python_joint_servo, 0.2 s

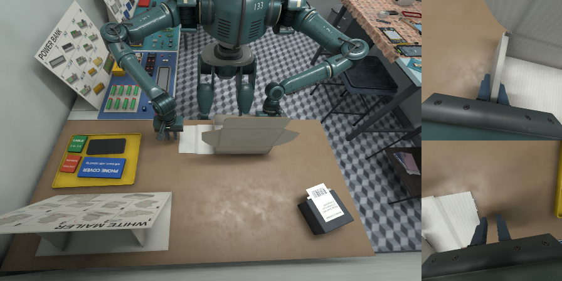R joints 89 52 -106 93 -92 73 -140, 481 -290 28, -1 -1 -100, 1 -100 1, 20. L joints 87 36 -112 112 -134 66 -89, 487 124 22, 49 0 -87, 0 -100 0, 10. Torso joints 361. Base. Camera 919 -165 726, -51 5 -86, 4 100 4
right.servo_j([1.547, 0.909, -1.854, 1.621, -1.602, 1.281, -2.438])
right.gripper.move(0.020)
left.servo_j([1.510, 0.624, -1.949, 1.946, -2.332, 1.152, -1.558])
left.gripper.move(0.010)
torso.move(0.361)
base.move(0.000, 0.000, 0.000)

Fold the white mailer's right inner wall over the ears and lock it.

right.servo_j([1.546, 0.903, -1.853, 1.611, -1.599, 1.282, -2.442])
left.servo_j([1.479, 0.621, -1.971, 1.938, -2.411, 1.144, -1.518])
left.gripper.move(0.008)
torso.move(0.360)
